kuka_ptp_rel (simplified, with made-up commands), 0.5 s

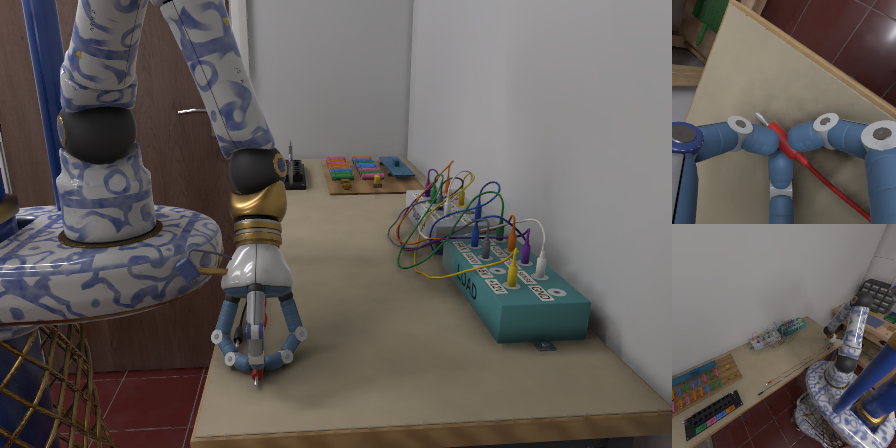R joints 57 32 25 137 -103 40 -30, 313 -309 855, 0 -54 -84, -1 84 -54, 10, tips 0 -13 130, 12 5 132, -12 4 132. Torso joints 539. Base. Camera 361 -862 1215, 8 95 -31, 100 -8 0

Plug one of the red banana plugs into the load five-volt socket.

PTP_REL {A1 0.45, A2 -4.09, A3 0.47, A4 0.26, A5 5.37, A6 -1.88, A7 -4.82}
GRIP(0.0)
SET_index({index_x -1.1, index_y 0.0, index_z -1.3})
SET_middle({middle_x 0.2, middle_y 0.1, middle_z -1.7})
